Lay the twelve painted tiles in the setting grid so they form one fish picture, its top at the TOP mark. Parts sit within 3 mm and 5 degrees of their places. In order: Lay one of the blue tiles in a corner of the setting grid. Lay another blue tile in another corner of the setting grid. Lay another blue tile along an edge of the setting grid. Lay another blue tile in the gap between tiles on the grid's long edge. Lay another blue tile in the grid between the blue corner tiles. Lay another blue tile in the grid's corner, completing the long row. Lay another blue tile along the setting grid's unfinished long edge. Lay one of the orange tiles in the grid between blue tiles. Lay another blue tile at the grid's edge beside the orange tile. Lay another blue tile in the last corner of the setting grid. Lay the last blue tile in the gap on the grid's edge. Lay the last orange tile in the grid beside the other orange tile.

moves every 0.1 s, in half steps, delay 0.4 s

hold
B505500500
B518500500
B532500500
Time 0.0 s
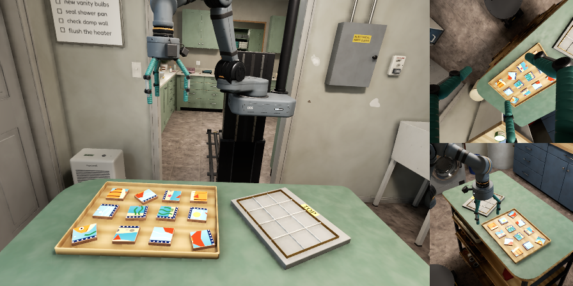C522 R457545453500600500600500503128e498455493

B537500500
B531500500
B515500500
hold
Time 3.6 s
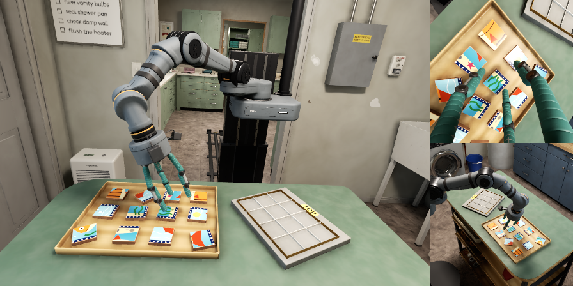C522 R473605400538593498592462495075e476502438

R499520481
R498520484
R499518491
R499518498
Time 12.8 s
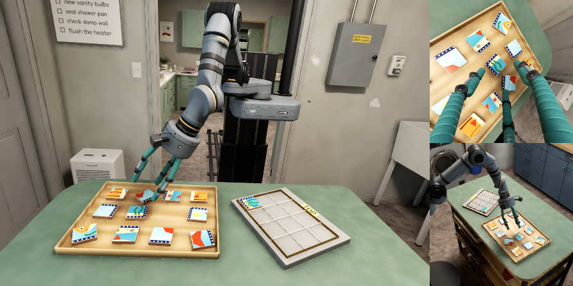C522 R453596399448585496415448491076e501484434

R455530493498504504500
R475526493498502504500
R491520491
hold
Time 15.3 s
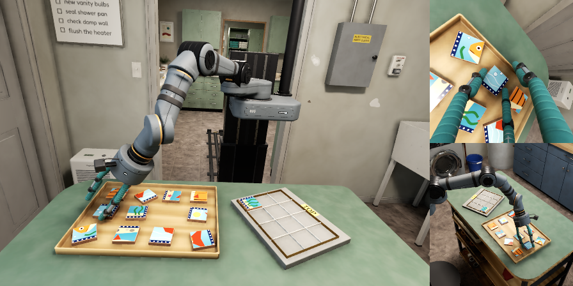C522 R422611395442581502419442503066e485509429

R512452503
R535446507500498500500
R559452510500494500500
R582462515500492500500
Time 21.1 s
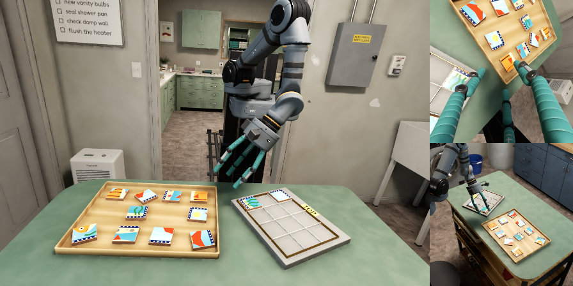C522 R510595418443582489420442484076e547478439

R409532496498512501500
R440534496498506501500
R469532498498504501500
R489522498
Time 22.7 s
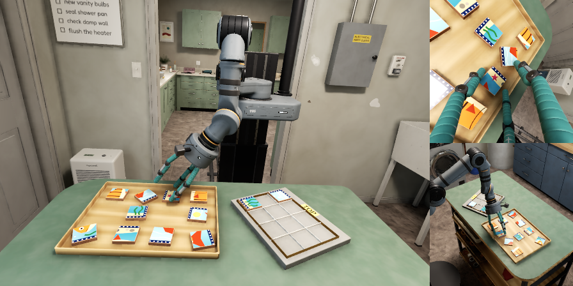C522 R467609417442582501418442501076e511491431

hold
hold
R501500502500500500487
hold
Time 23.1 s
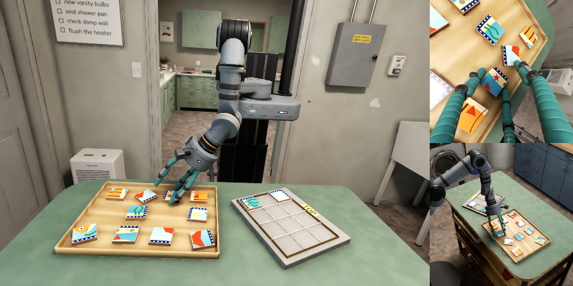C522 R467611417442582501418442501076e511494430

R500500500
hold
hold
hold
R500488500
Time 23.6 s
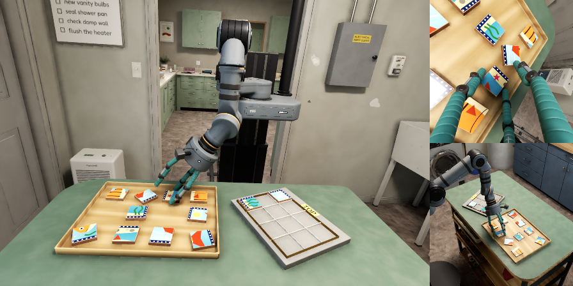C522 R467611417442582501418442501071e511494430

R500470500500500500507
R513452493500498500500e511458519
R537442483500494500500e531452522
R567446470500490500500e555456508
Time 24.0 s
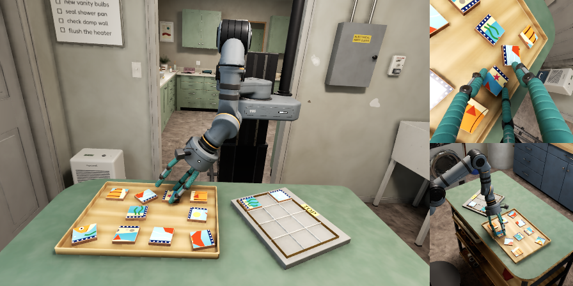C522 R467610417442582501418442501066e511493431

R593460455501486502500e577468494
R608476445501482502500
R611488443501482502500
R613494444500482500500
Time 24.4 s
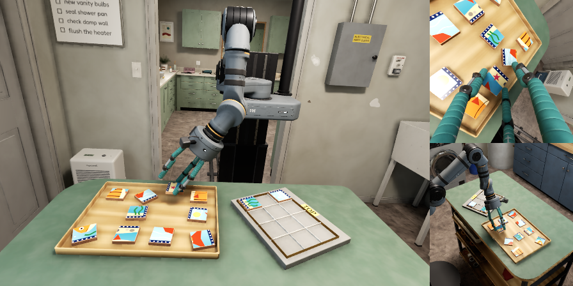C522 R475599414443582498418443498066e517483435

R614496443500480500500
R615500445500480500500
R614504446500480500500
R611508445499480498500
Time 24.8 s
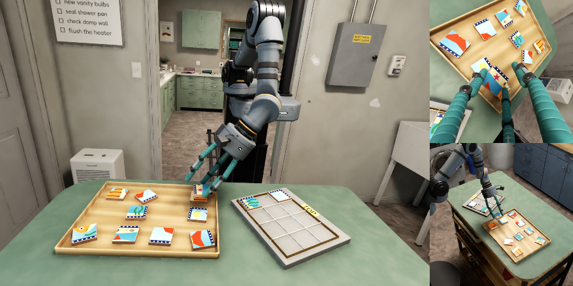C522 R495596403443581492419442488066e531481432

R610510444499482498500
R600516451499484498500
R583520461500486500500e550532494
R556524472499488498500e533530494
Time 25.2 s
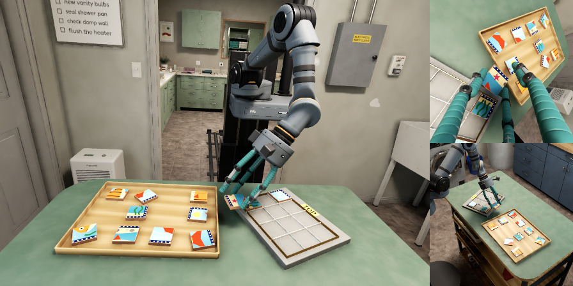C522 R520596391444581484422442476066e550483428

R530522484499492498500e520522493
R516516491
hold
hold
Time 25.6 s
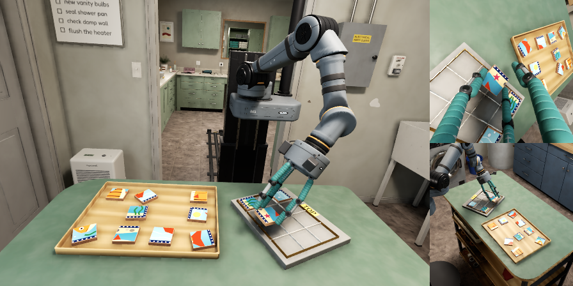C522 R541600381446581478425442467066e565489426

R498500501
hold
hold
hold
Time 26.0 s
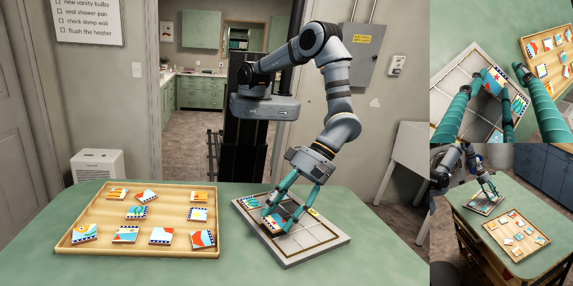C522 R544603380448582476426442466066e568492425

R501506502
R501514502
R501520502
R500520500
R500514500
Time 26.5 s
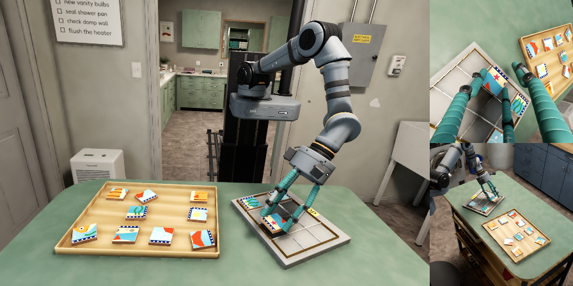C522 R543603380448582476426442466066e568492425

R500508500
hold
hold
hold
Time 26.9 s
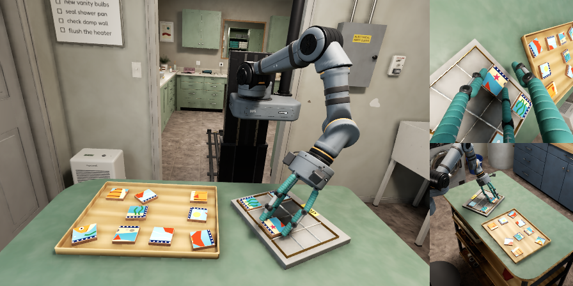C522 R544607380447582476426442466066e569495423

R500500500500500500510
hold
hold
hold
R500488500
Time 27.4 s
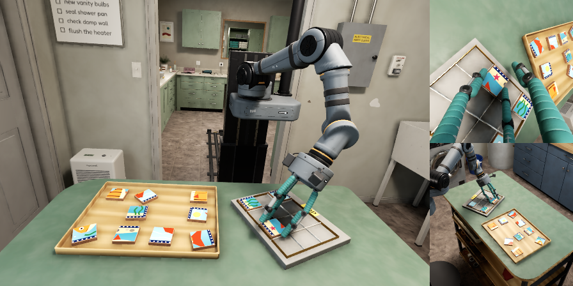C522 R544607380448582476426442466066e569496423

R498470501
R478458501500502500500
R445456495500506500500
R408464492500510500500
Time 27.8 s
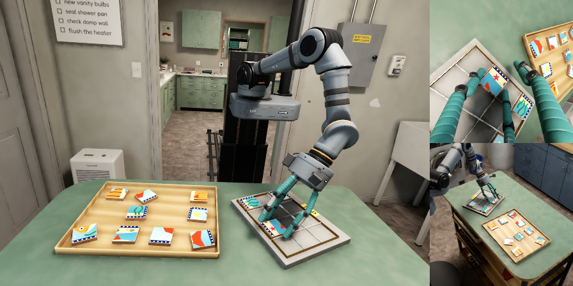C522 R544607380448582476426442466076e568495423

R383476490501512502500
R374486489500514503500
R373492490498516501500e411504492
R373494490498516501500e410508495
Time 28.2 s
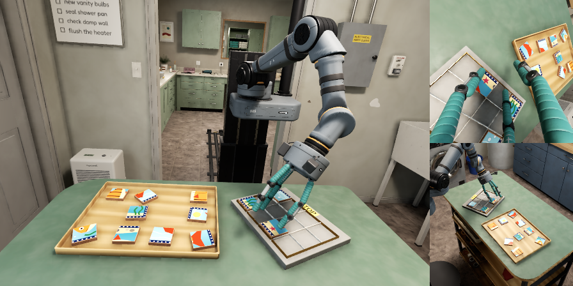C522 R536598379447582477425442468076e564489425

R370498490498514501500e412512494
R371500489498514501500
R371500489498514501500
R374502489500514503500
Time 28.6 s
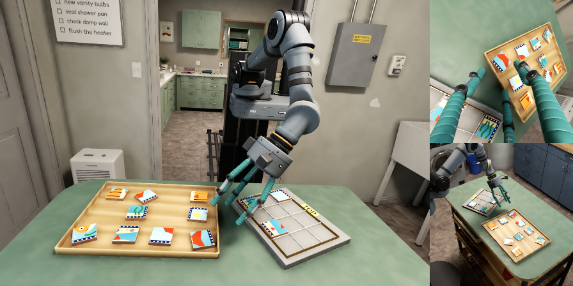C522 R505595377444581484422442478076e541488423

R374506489500514503500
R376514488498514501500
R380522490498514501500
R400528490498510501500
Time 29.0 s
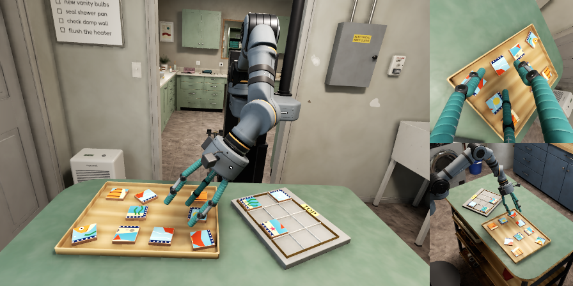C522 R480596375442581490420441485076e527490421

R427532491498506501500
R455530493498504501500
R477526495
R492518496
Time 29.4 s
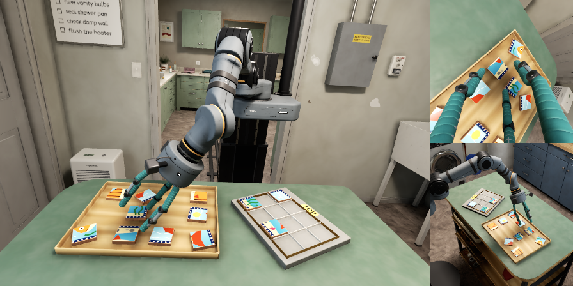C522 R453599373441581497419441494076e511499419

R499508496498500501500
hold
hold
hold
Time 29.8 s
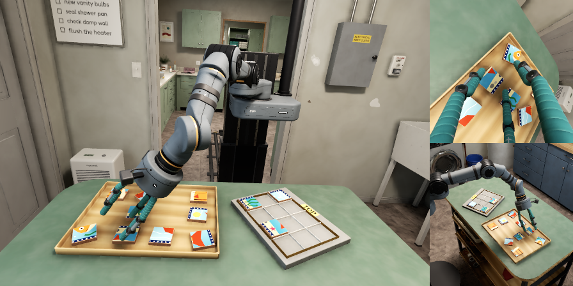C522 R444605373441581498419441496076e504510418

R500500500
R500502500
R501508502
R502516503
R502520503
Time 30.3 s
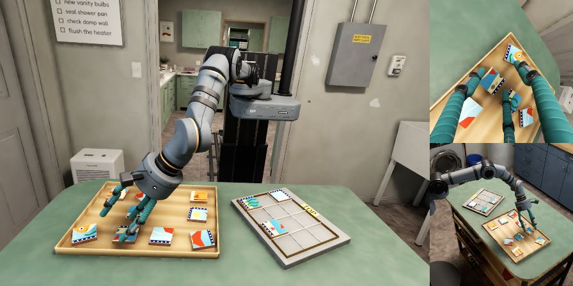C522 R444606372441581498419441497076e504511418

R501520502
R502514499
R500508497
hold
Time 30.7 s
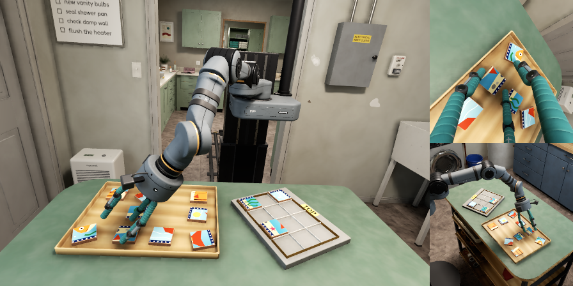C522 R444608373441581498419441497076e504512418

R498502501
hold
hold
R501500502500500500487
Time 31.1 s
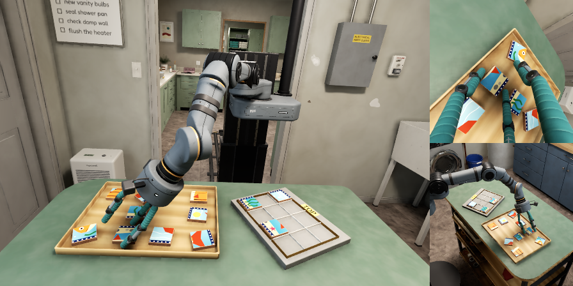C522 R445611372441581498419441497076e504514417

hold
hold
hold
R499496498
R500478500
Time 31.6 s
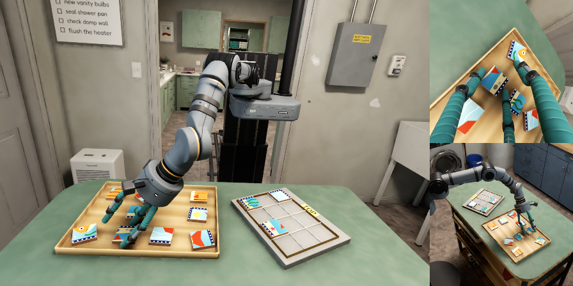C522 R445611373441581498419441497072e504514417

R503460500
R511452502500494500507e502452513
R522456504501486502500e506446518
R535464507500478500500
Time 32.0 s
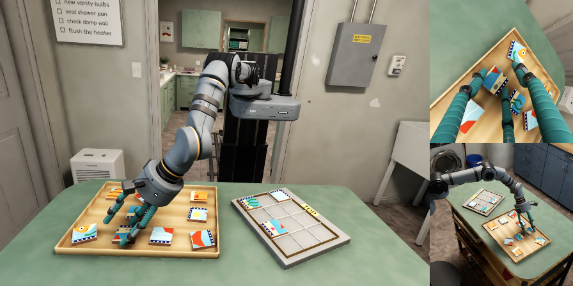C522 R445610373441581498419441497066e504514417

R546470509500474500500
R557478511502468499500
R566482514502460499500
R576488517502454499500
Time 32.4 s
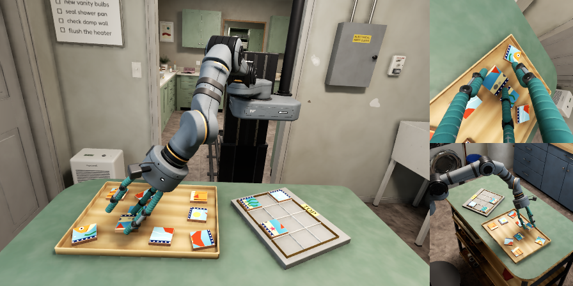C522 R448601373440580493420440491066e505504420

R587492519502448499500
R592496518502446499500
R593498520502446499500e514480561
R594500519502444499500e510490566
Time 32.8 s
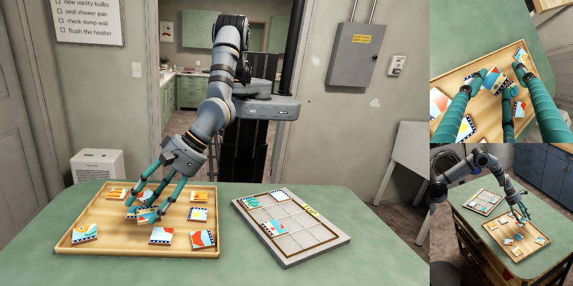C522 R461596375445580477426440470066e508491426

R597502519500442497500e508494563
R597500519500442497500e505494563
R599502518502442499500e506500560
R600500517499440498500
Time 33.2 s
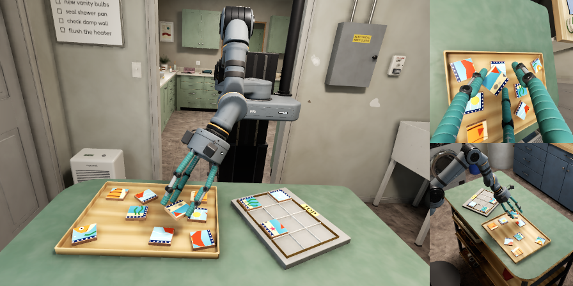C522 R481595380458580458444440442066e512485438

R599502518499440498500
R594500519500444497500
R590502517500446497500e501508526
R586508514499448498500e503504505
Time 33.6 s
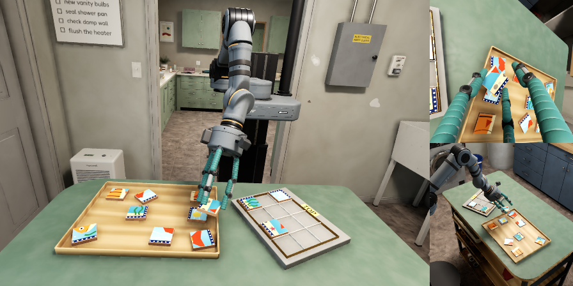C522 R503595384479581444474441424066e515484451

R585514513499448498500
R578520516502454499500
R565522512502462499500
R543522506499474498500
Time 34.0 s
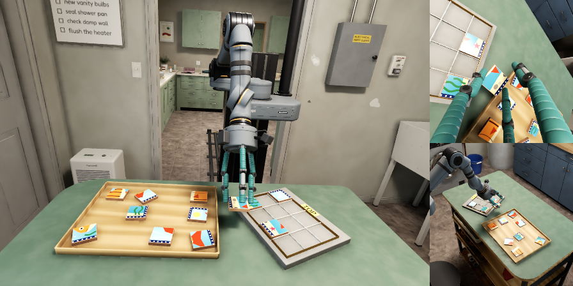C522 R523596389504580441506441420066e516485461

R524522503499484498500
R511512502
hold
hold
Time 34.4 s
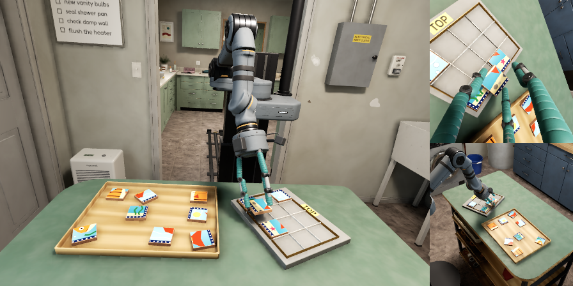C522 R539601392523581446531441426066e518488456

hold
R497508500
R496516501500498500500
R497518500
R500516500
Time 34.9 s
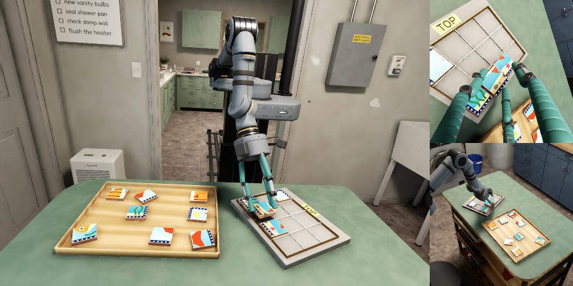C522 R540603393525580446533441427066e519489455

R501512502
R500506500
hold
hold
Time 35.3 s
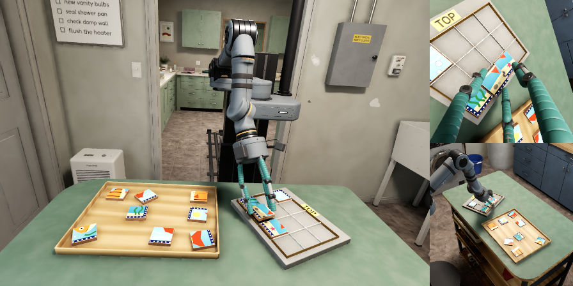C522 R540605393525580446534441427066e518491454

hold
R501500502500500500510
hold
hold
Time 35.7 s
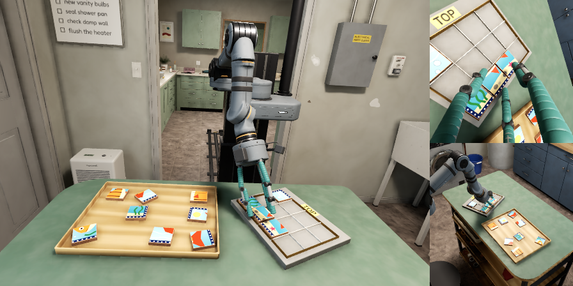C522 R540607393525580446534441427066e518493453

hold
R499498498
R497480500
R489460498500504500500
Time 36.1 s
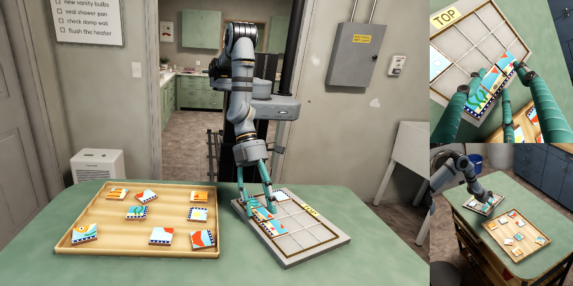C522 R540607393525580446534441427075e518493453

R457452491501516502500
R421458483504530502500
R388472474508540501500e462480515
R369484468514548502500
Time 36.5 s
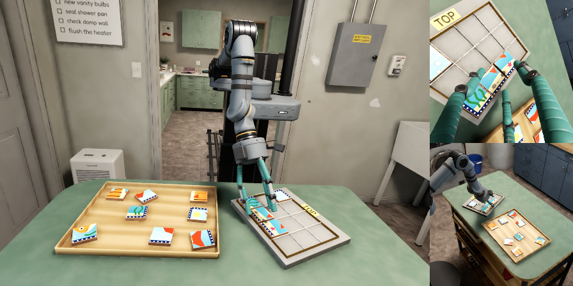C522 R539603392525580446533440427076e518489455

R359490468517552503500
R365496469518550502500
R363500470516550501500
R357500469512550499500
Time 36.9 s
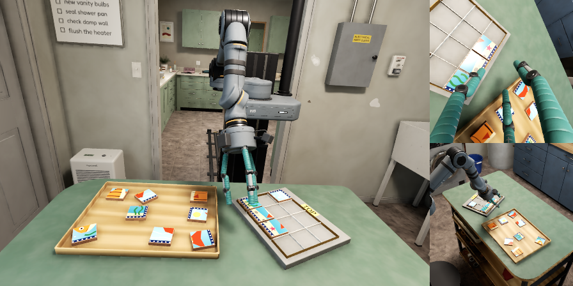C522 R521597388511583446516444418076e512484458

R350496472504552499500
R357498472498552501500
R358500473493552507500
R359500475490552510500
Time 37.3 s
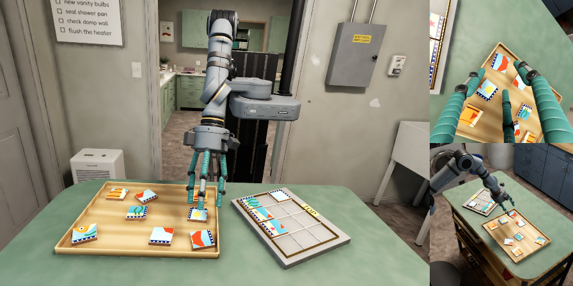C522 R492596382492590456483455412076e503485454

R358502476487552512500
R358508476484552516500
R367518475486550515500
R379524476489546513500
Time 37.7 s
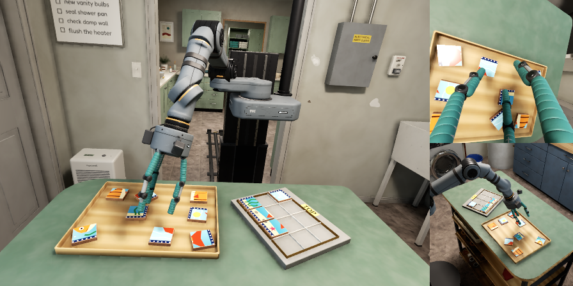C522 R461596377475589462452454425076e492493451

R407530480494536509500
R438532485497524507500
R464528491499514506500
R482524496498508504500
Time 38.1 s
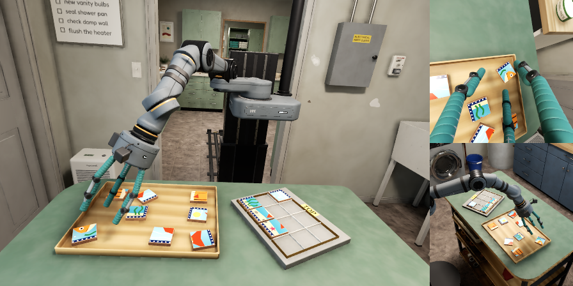C522 R428599372453583469431443455076e483512444

R495516496
hold
hold
hold
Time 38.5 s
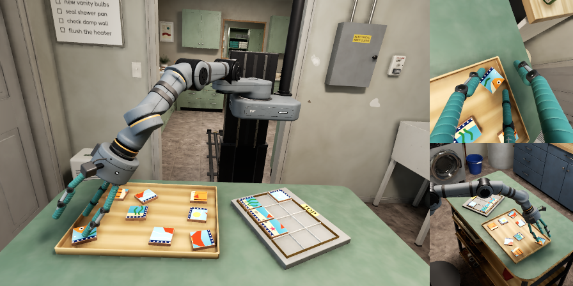C522 R418604370447581475427442465076e481521438

R503508500
R502516503
R502520503
R501520502
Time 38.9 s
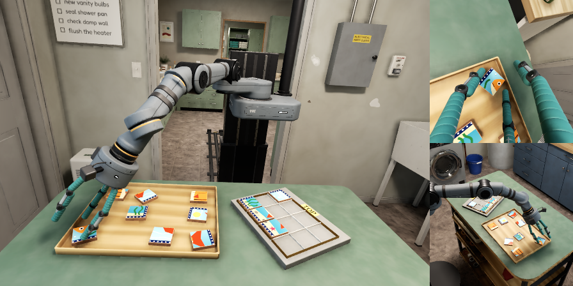C522 R418606370446581475427441466076e481523438

R502514499
R500510500
hold
hold
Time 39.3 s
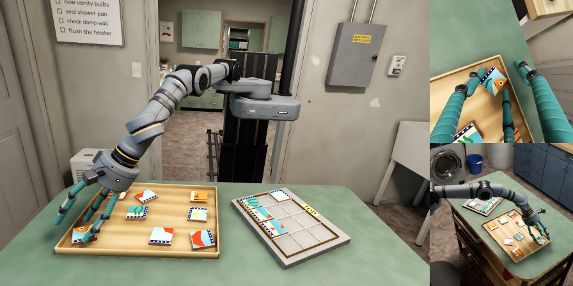C522 R418609371446581475427441466076e481525438

hold
R502500499500500500487
hold
hold
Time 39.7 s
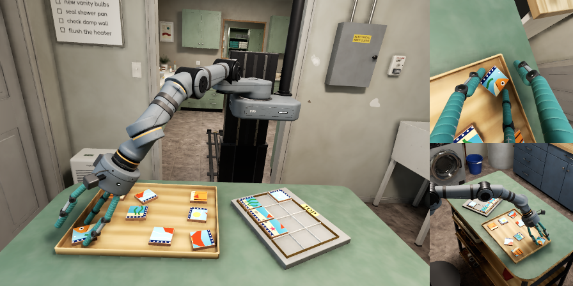C522 R418611371446580475427441466076e481527438

hold
hold
hold
R500488500
R500468500500500500507
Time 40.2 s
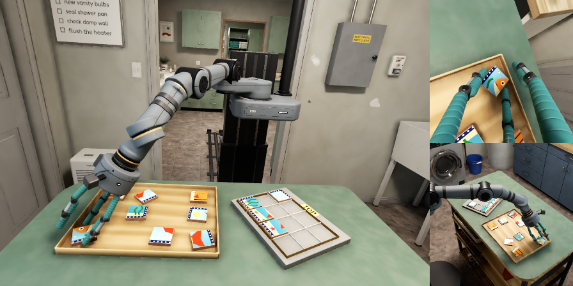C522 R418611371446580475427441466066e481527438

R510450503500492500500
R527442510500480500500
R549448517500466500500
R571462523502452499500
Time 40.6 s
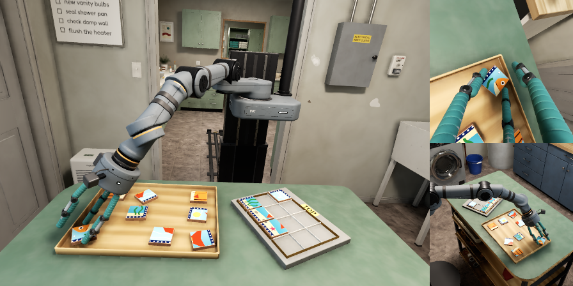C522 R418609370446580475427440466066e481526438

R583476527500444497500
R586486524500442497500
R582494525500444497500
R575500523502450499500
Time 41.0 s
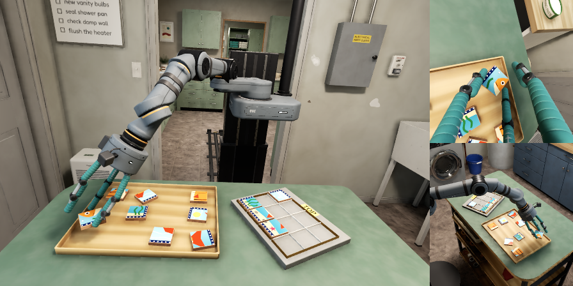C522 R426598373451580465436440453066e482514445

R568502520502452499500
R571502520502452499500
R578504523502448499500
R589504528502442499500
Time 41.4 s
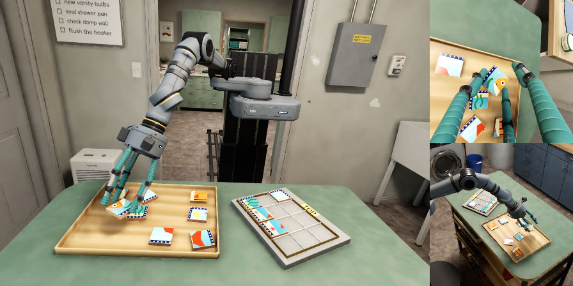C522 R446595379471580447463440429066e483498460

R594502531503440498500
R595502533503438498500
R594504531500438497500
R594504531500438497500
